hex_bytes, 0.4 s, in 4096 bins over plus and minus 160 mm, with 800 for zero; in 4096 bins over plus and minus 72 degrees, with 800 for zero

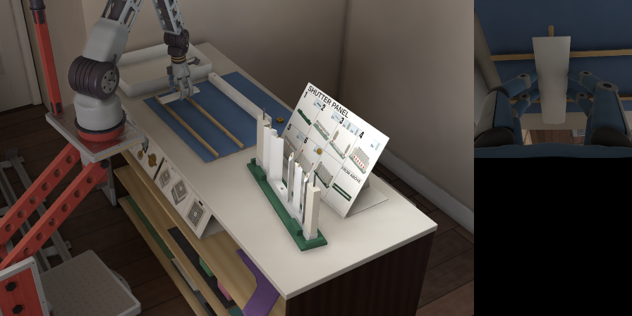R -231 1340 2317, 3 100 3, 52 1 -86, 45, tips 18 -31 146, 18 30 146, -18 30 146, -18 -31 147. Base. Camera 1404, 0 58 81, 100 0 0

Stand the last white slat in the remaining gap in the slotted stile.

7D7C186EF8338A2810C32800800800800800800800800800800800800800800800
